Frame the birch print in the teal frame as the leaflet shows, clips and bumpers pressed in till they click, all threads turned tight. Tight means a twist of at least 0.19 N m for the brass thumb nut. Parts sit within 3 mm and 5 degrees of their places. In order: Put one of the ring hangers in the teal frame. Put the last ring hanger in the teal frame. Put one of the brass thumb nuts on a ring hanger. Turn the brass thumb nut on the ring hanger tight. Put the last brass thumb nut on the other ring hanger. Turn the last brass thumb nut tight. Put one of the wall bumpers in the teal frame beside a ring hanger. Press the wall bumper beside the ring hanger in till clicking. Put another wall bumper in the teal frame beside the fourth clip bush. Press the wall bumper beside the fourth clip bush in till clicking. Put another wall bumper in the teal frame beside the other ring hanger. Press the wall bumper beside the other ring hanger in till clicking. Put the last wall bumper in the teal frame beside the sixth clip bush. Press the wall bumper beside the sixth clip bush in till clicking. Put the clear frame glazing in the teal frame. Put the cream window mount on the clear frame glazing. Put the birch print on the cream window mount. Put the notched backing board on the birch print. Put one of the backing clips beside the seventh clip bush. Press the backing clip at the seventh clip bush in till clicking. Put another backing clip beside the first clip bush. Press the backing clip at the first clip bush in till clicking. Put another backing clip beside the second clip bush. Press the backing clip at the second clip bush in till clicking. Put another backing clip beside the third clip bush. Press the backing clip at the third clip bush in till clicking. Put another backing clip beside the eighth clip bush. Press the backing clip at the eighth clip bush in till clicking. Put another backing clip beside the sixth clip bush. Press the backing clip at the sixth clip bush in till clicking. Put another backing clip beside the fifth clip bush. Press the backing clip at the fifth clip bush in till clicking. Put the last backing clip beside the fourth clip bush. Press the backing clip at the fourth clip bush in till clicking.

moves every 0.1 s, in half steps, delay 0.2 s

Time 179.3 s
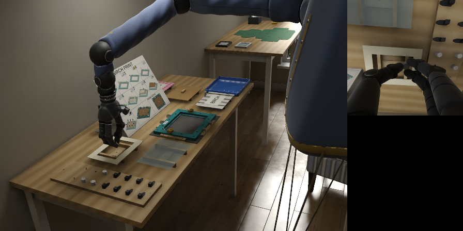C525 R432670565499600500455500411003t500484676i515512678m485507677e506545630

R575496597
R572496596
R574500595
R572496596e587494568
R570500593e586496563
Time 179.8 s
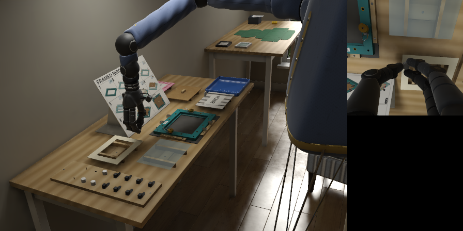C525 R452670592499600500455500411003t500484676i515512678m485507677e527543654

R567508585e581506555
R552520566e557508537
R533540540
R514540517
R505526504
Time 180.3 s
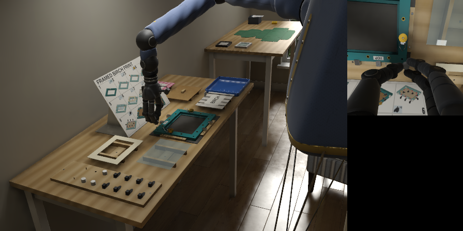C525 R469673615500600500455500411003t500484676i515512678m485507677e549543670

R502510499
hold
hold
hold
hold
